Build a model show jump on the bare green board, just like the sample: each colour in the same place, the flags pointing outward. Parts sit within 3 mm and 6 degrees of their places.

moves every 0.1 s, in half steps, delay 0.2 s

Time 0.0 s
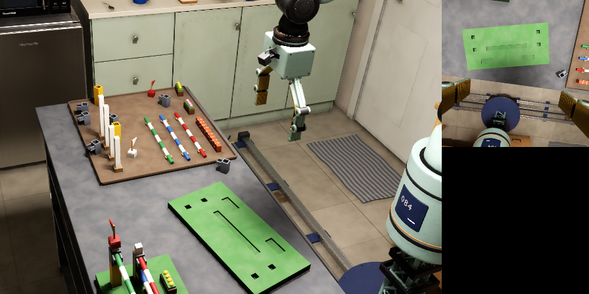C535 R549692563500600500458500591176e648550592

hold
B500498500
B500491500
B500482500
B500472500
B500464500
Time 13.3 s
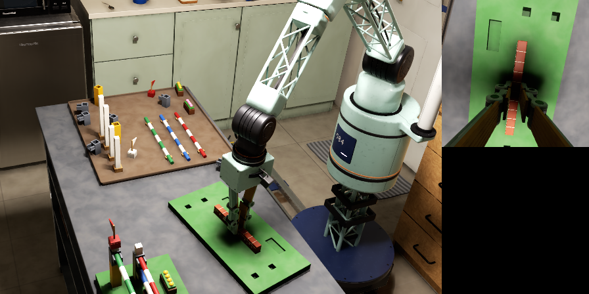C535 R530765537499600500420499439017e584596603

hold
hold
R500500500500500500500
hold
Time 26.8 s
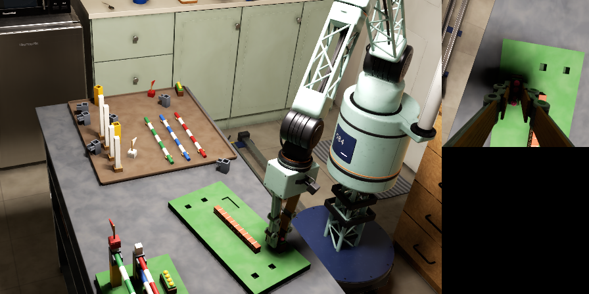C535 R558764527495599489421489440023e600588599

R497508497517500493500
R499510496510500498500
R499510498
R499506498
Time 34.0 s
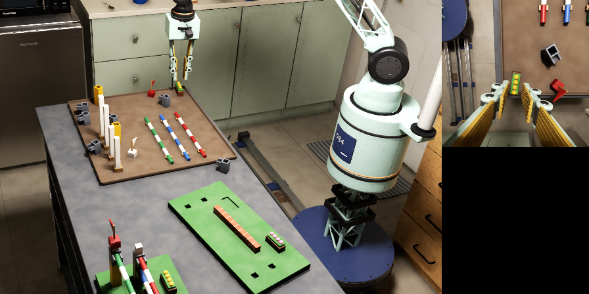C535 R473754738500600500404500471030e553583721

R500542500
R500542500
R500538500
R500528500
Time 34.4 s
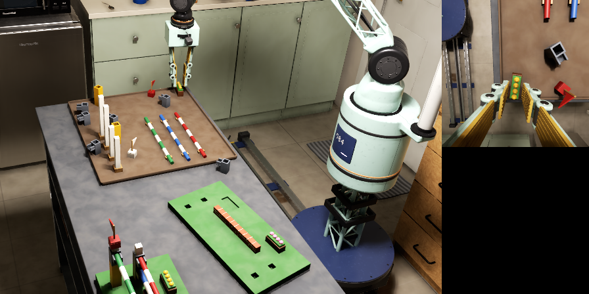C535 R473762738500600500404500471030e549587722

R500520500
R500510500
hold
hold
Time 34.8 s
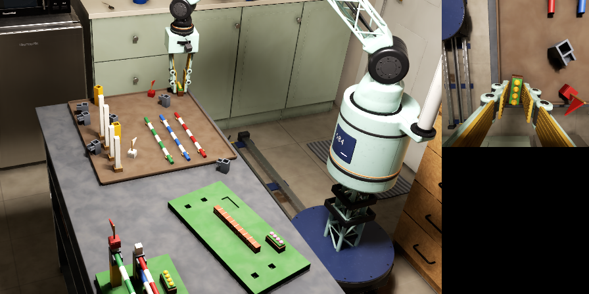C535 R473768738500600500404500471030e545591723

R500498500500500500480
hold
hold
hold
hold
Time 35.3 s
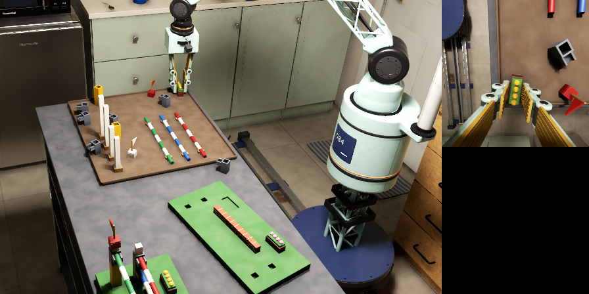C535 R473768738500600500404500471024e545591723

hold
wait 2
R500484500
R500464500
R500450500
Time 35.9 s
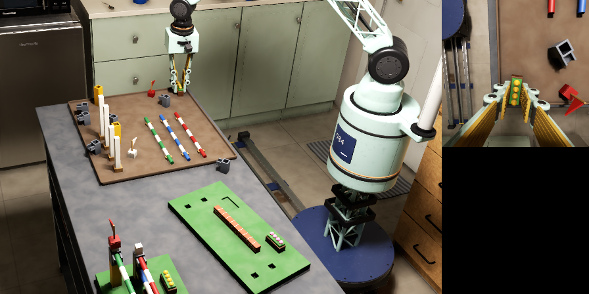C535 R473768738500600500404500471023e545591723

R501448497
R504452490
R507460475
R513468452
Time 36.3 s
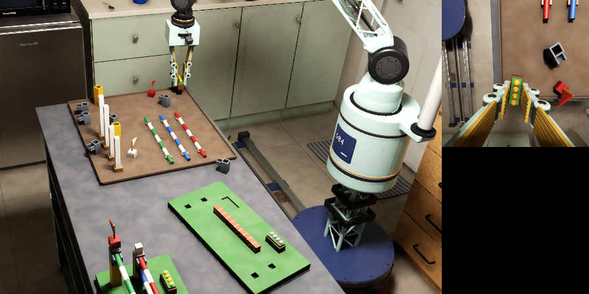C535 R473758737499600500404499472024e550585722

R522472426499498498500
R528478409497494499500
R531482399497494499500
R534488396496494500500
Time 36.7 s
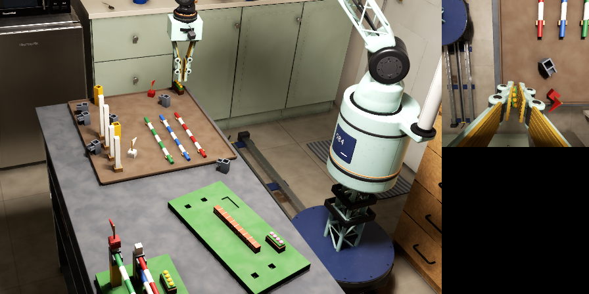C535 R476751727499600500404499471010e556579715

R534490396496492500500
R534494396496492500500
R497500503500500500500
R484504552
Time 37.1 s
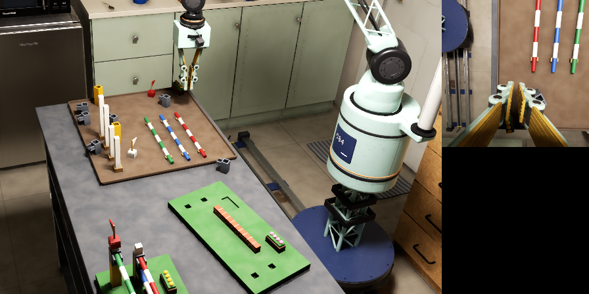C535 R483747705498600499406498466010e562573702

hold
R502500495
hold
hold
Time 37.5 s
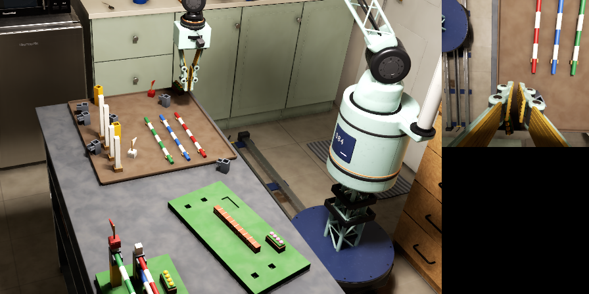C535 R483748705498600499406498466010e562574703

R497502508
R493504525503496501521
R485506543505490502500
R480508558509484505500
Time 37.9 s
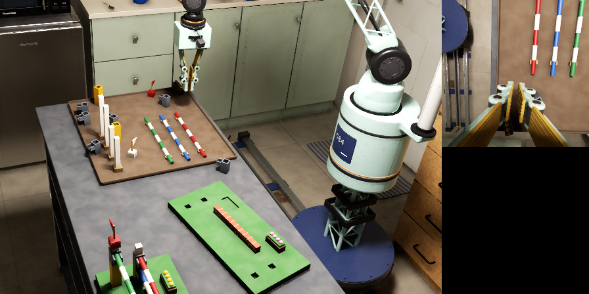C535 R483748706498600499406498466010e561574703

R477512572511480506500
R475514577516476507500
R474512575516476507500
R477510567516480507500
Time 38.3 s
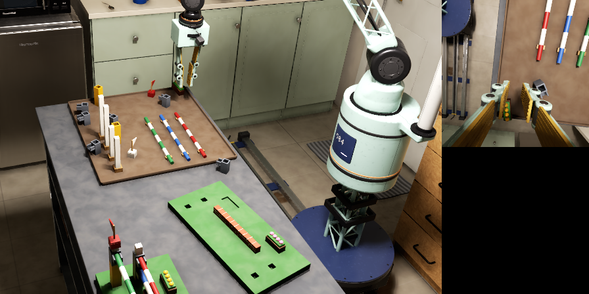C535 R479749718495600504410498455031e559576708

R482508557515484505500
R486506545512488504500
R488504530508492503500
R493502520
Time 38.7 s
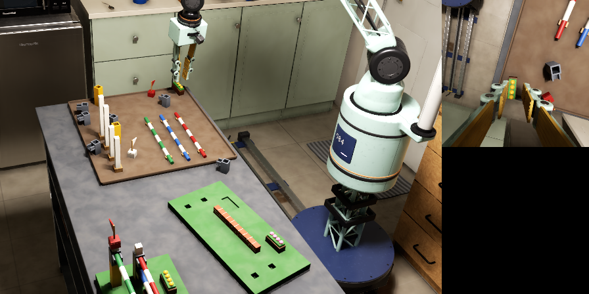C535 R474752733491599512419499442031e557578713

R496502512
R498502505503500501500
hold
hold
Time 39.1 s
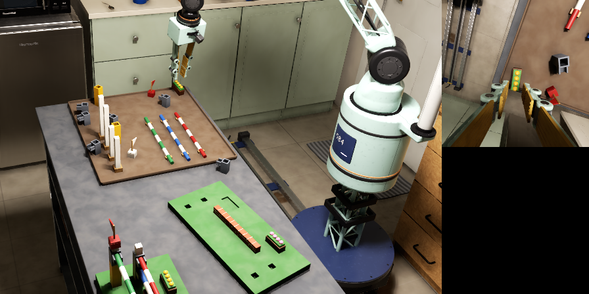C535 R472753738489598514421500439031e556579715

R501510497
R503522497
R501536497502498499500
R500542500
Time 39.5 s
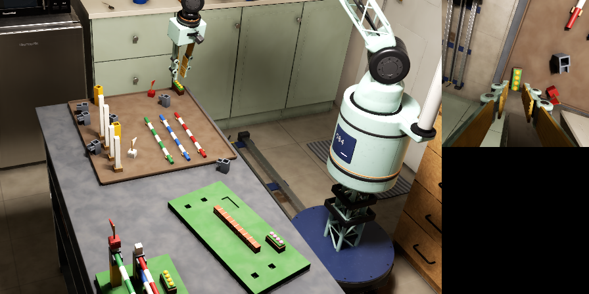C535 R472753738489598515421500439031e556579714

R500542500
R500536500
R500528500
R500520500
